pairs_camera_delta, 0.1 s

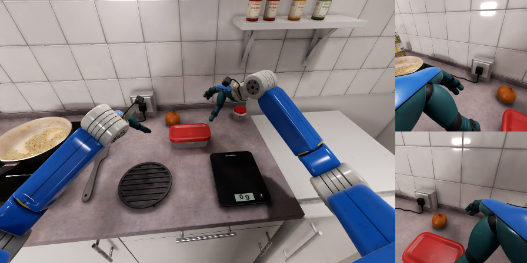R 37 -89 665, -62 62 49, -7 -66 74, 96, tips 16 -29 113, 21 123 113, 4 122 115. L -201 -19 609, 40 24 89, 81 37 -46, 70, tips 15 -5 124, 21 -89 126, 4 -89 126. Camera 543, 0 -76 -65

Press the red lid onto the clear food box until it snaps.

R: position x=+12 y=-13 z=-8 rotation rx=-1.3 ry=-2.2 rz=+2.1 thumb thumb_x=+0 thumb_y=+0 thumb_z=-1 index index_x=+0 index_y=-1 index_z=+1 middle middle_x=+0 middle_y=+0 middle_z=+0 | L: position x=+0 y=+0 z=+0 grip=+1 thumb thumb_x=+0 thumb_y=+0 thumb_z=+0 index index_x=+0 index_y=+0 index_z=+0 middle middle_x=+0 middle_y=+0 middle_z=+0
